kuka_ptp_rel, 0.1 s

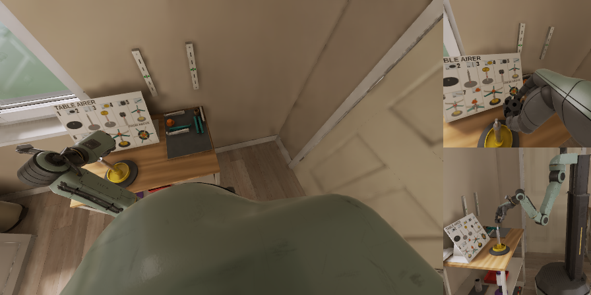R joints -37 25 118 -42 -110 75, 609 236 253, 40 26 -88, 57 -82 2, 33, tips 19 21 149, 19 90 150, 8 54 75, -14 52 67. Torso joints 572. Base. Camera 89 -33 797, 45 -25 -86, -49 -87 0

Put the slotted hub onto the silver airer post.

PTP_REL {A1 -0.96, A2 0.74, A3 -1.62, A4 -0.51, A5 0.41, A6 1.09}
GRIP(17.1)
